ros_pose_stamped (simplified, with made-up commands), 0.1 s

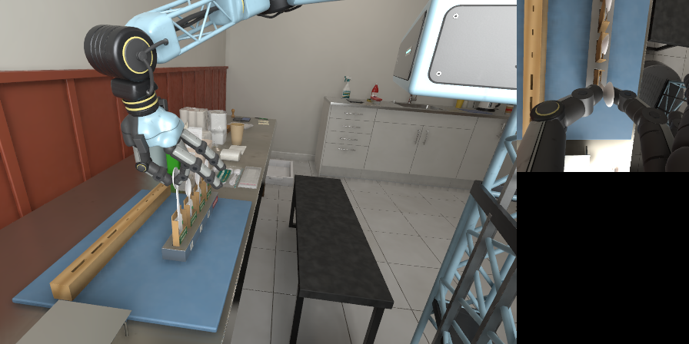R 593 53 223, -1 -36 -93, -93 -33 14, 0, tips 0 -12 176, 30 111 168, 0 11 178, -30 110 167. Base. Camera 200 513 482, 34 -86 -37, -92 -39 7
pose: {position: {x: 0.5931, y: 0.0527, z: 0.2234}, orientation: {x: 0.809, y: -0.558, z: 0.102, w: 0.154}}
gripper: {position: 0.0000}
thumb: {thumb_x: 0.0000, thumb_y: -0.0122, thumb_z: 0.1757}
index: {index_x: 0.0303, index_y: 0.1106, index_z: 0.1675}
middle: {middle_x: 0.0000, middle_y: 0.0111, middle_z: 0.1782}
ring: {ring_x: -0.0303, ring_y: 0.1104, ring_z: 0.1675}
base: {forward: 0.0000, left: 0.0000, turn_left: 0.000}

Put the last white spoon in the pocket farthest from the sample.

pose: {position: {x: 0.5933, y: 0.0527, z: 0.2032}, orientation: {x: 0.809, y: -0.558, z: 0.103, w: 0.153}}
thumb: {thumb_x: 0.0000, thumb_y: -0.0093, thumb_z: 0.1741}
index: {index_x: 0.0303, index_y: 0.1105, index_z: 0.1671}
middle: {middle_x: 0.0000, middle_y: 0.0069, middle_z: 0.1761}
ring: {ring_x: -0.0303, ring_y: 0.1105, ring_z: 0.1674}
base: {forward: 0.0002, left: 0.0000, turn_left: 0.000}
